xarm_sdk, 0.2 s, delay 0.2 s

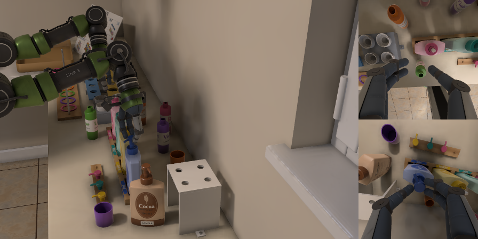R 593 -182 201, -1 4 -100, -29 96 4, 20, tips 0 -18 145, 12 20 147, -12 19 146. L 563 209 217, 9 1 -100, -17 -99 -2, 40, tips 0 29 146, 12 -28 147, -12 -28 147. Base. Camera 432 -1274 812, 24 86 -45, 96 -27 0
right.set_servo_cartesian([592.5, -182.3, 201.3, 177.9, 0.0, -163.4])
right.set_gripper_position(134)
right.move_thumb(0.0, -17.6, 144.6)
right.move_index(11.5, 20.3, 147.0)
right.move_middle(-11.5, 18.6, 146.3)
left.set_servo_cartesian([562.5, 208.5, 216.6, -178.8, -4.8, -9.9])
left.set_gripper_position(268)
left.move_thumb(0.0, 28.9, 145.8)
left.move_index(11.5, -27.9, 147.1)
left.move_middle(-11.5, -28.0, 146.7)
base.move(0.0, 0.0, 0.0)

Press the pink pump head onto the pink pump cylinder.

right.set_servo_cartesian([572.7, -224.3, 245.9, 179.0, -0.1, -173.1])
right.set_gripper_position(240)
right.move_thumb(0.0, -26.8, 145.7)
right.move_index(11.5, 26.3, 146.0)
right.move_middle(-11.5, 26.5, 146.3)
left.set_servo_cartesian([502.8, 116.6, 179.1, -178.5, -3.0, -18.7])
left.set_gripper_position(265)
left.move_thumb(0.0, 28.7, 145.9)
left.move_index(11.5, -27.7, 147.1)
left.move_middle(-11.5, -27.8, 146.7)
base.move(-0.2, -0.1, 0.0)
